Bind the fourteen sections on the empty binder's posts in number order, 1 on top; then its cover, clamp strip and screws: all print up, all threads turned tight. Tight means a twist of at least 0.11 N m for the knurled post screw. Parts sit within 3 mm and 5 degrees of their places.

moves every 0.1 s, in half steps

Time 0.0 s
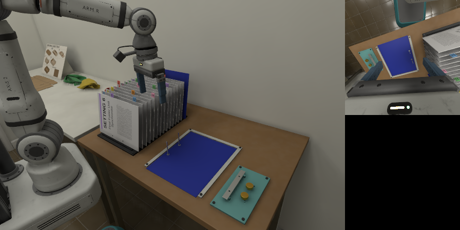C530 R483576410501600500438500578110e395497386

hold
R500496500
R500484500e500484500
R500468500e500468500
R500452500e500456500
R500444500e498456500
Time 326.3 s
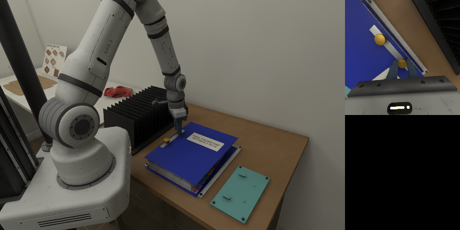C530 R501637446500600500481500598023e477494416

R502498502500616498500
R502498500498616498500
R502498500498616498500
R502498500498614498500
R502498500500616498500
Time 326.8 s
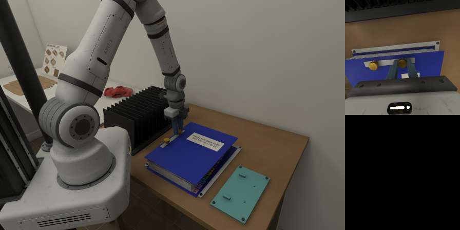C530 R501637446500600500571500570023e477494416

R502498500500616498500
R502498500500616498500
R502498500498616498500
R500498500500616498500
R500500500500594500500
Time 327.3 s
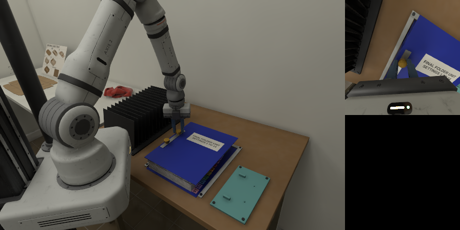C530 R502637446500600500598500480023e477494416

R500500500500552500500
hold
R500500500
hold
R500500500500504500500
R500500500500516500500
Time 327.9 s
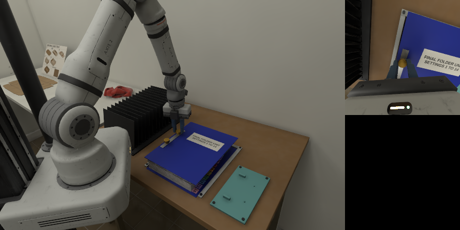C530 R502637446500600500594500467022e477494416

R500500500500528500500
R500500500500524500500
hold
hold
R500500500500500500511
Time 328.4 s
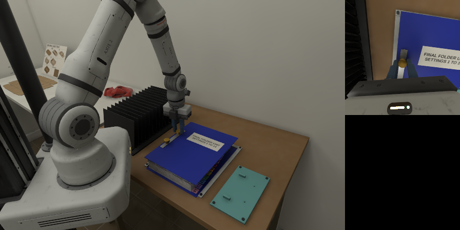C530 R502637446500600500590500455023e477494416

hold
hold
hold
R500498498500498500500
R498494498500480500500
R498488498500456500500
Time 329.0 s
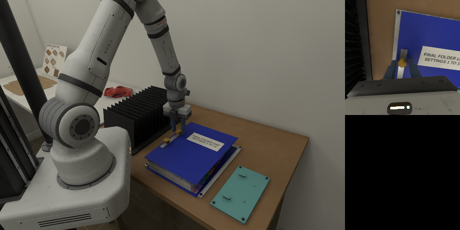C530 R502637446500600500591500459034e477494416

R498484498500426500500
R497484496500404500500
R497484496500392500500
R497486496500390502500
R497486496500390502500
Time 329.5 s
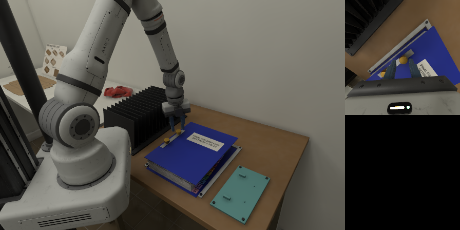C530 R501633446500600500593500536034e475491414

R495488493500390502500
R490492485502388502500
R483496480502388502500
R480500477500390500500
R480500477500390500500
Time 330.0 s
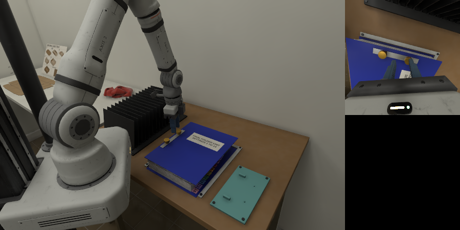C530 R498631442500600500524500597034e473489411

R480498477500390500500
R482498476500388502500
R482500476500388502500
R484502478500390502500
R487502482500390500500
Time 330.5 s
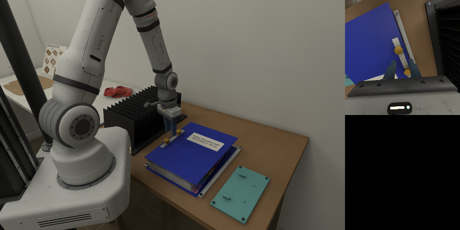C530 R493631436500600500435500576034e472487409

R487504484500390500500
R486506486500390500500
R487506484500390502500
R487506484500388502500
R490504485500388500500
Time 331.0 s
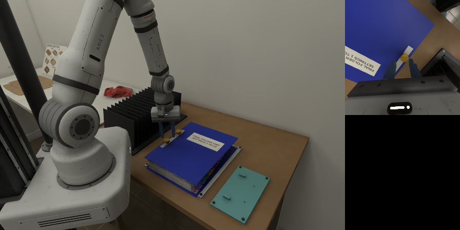C530 R490633432500600500400500491034e471486409

R490506489500390500500
R493508493500390500500
R497510496500390502500
R500510500500388502500
R500510500502390502500
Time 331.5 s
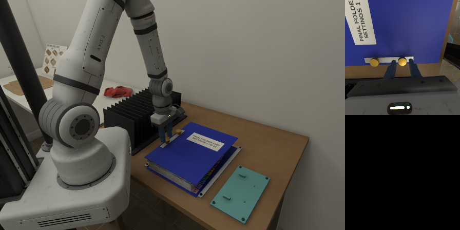C530 R489635431500600500450500413034e472487410

R500510500502392500500
R500510498500410500500
R500508500500434500500
R500506500500464500500
hold
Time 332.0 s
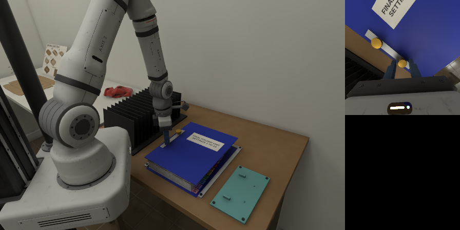C530 R489637431500600500515500401034e473489412

hold
hold
R500500500500500500466
hold
hold
hold
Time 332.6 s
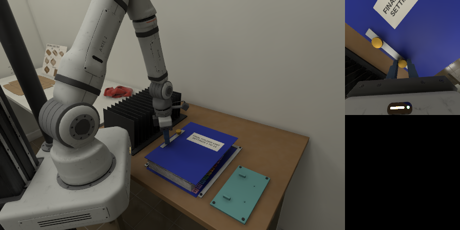C530 R489637431500600500516500401023e473489412

hold
hold
R500498500500524500500
R500498500500566500500
R500498500500602500500
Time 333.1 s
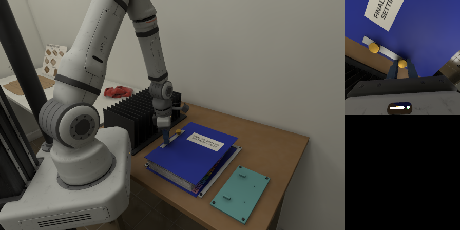C530 R489637431500600500488500401023e473489412

R500498500500614500500
R500498500500616500500
R500498500500616498500
R500498500498616498500
R500498500500616498500
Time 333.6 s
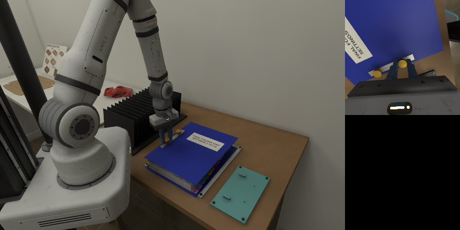C530 R489637431500600500410500456023e473489412

R500498500500616500500
R500498500500616500500
R500498500500616500500
R500498500500618498500
R500498500500616498500
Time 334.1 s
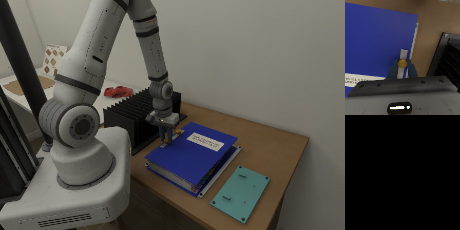C530 R489637431500600500415500552023e474489412

R500498500498616498500
R500498500498616500500
R500498500500616498500
R500498500500616498500
R502498500500616498500
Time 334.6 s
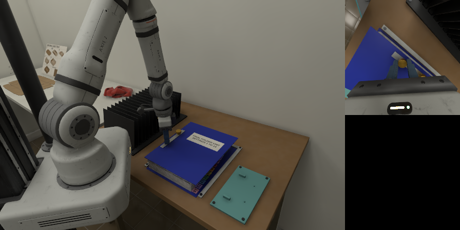C530 R489637431500600500498500600023e474489412

R502498500498616500500
R502498500498616500500
R502498500498616498500
R502498498498618498500
R500498498498616498500
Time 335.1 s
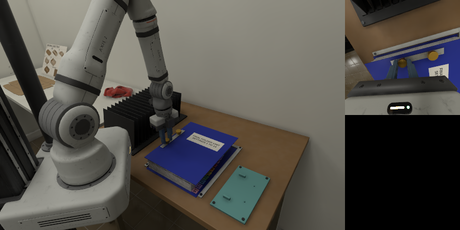C530 R489637431500600500582500557023e474489412

R500498500500618498500
R500500500500618498500
R500500500500620500500
R500500500500596500500
R500500500500552500500
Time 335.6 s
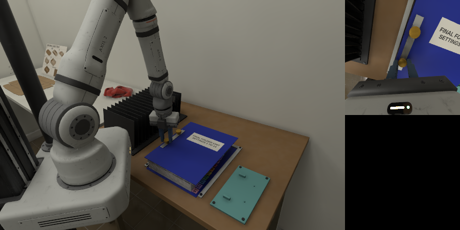C530 R489637431500600500596500471023e473489412

hold
hold
R500500500500516500500
R500500500500528500500
R500500500500524500500
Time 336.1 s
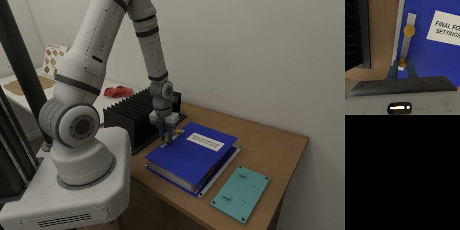C530 R489637431500600500591500458023e473489412

R500500500500512500500
hold
hold
R500500500500500500517
hold
hold
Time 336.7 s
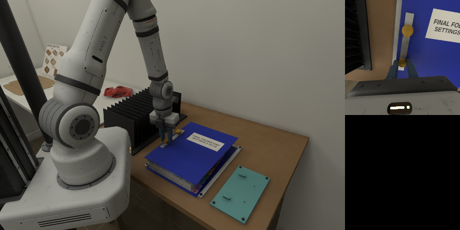C530 R489637431500600500590500456027e473489412

hold
hold
hold
R500496500
R500480500
R502458498500500500520
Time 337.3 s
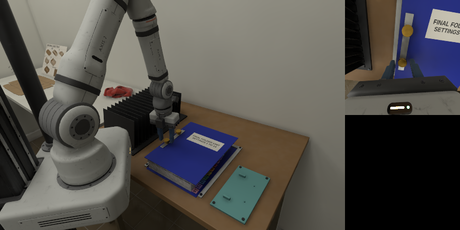C530 R489636431500600500590500456040e473488411

R506434487
R514420472
R525424450
R534434432
R539444425
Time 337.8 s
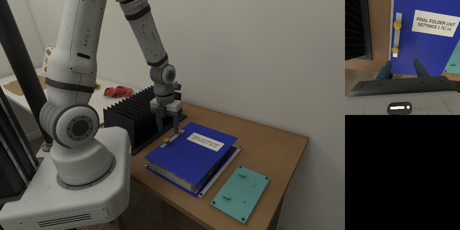C530 R493619422500600500590500456060e464477393

R537450427
R530462443
R520472458
R511486478
hold
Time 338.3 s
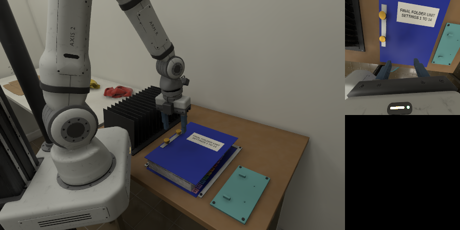C530 R500610409500600500590500456060e460472380

hold
hold
hold
hold
hold
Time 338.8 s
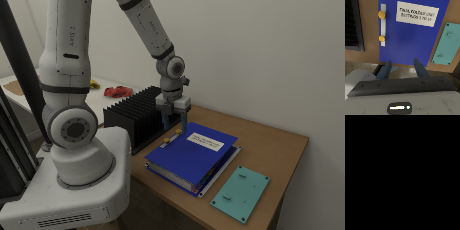C530 R500610409500600500590500456060e460472381

hold
hold
hold
hold
hold
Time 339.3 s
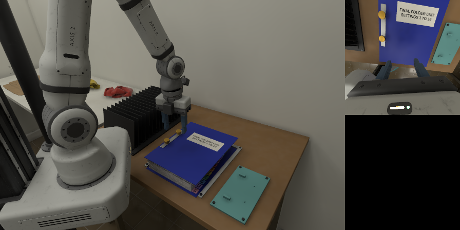C530 R500610409500600500590500456060e460472381

done
